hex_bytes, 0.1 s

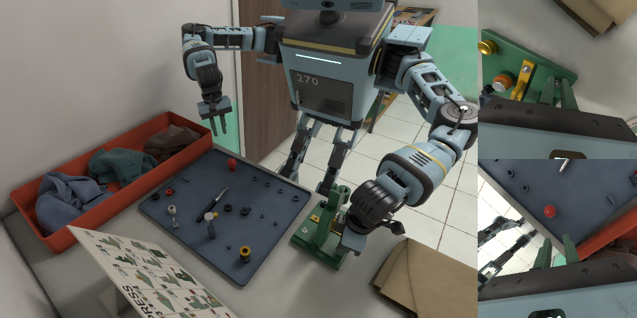R -97 541 813, 9 99 -8, -94 6 -33, 23. L 246 651 392, -10 99 8, -43 3 -90, 14. Base. Camera 701, -3 64 77, 100 5 0

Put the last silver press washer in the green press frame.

800800800800800800CA080380081E800800800FFF800800800
